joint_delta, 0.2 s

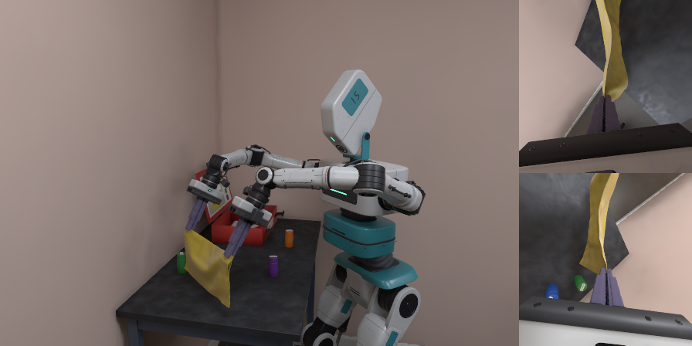R joints 108 35 -103 77 -89 64 -54, 671 -187 212, 49 13 -86, 86 11 50, 2. L joints 113 21 -109 82 -94 68 -21, 635 97 212, 50 -1 -86, -86 -11 -50, 2. Torso joints 323. Base. Camera 1053 1093 669, -45 -87 -19, -89 46 0

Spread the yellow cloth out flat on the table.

R503510498507497505503499 L504487492491509491497498 B500500501
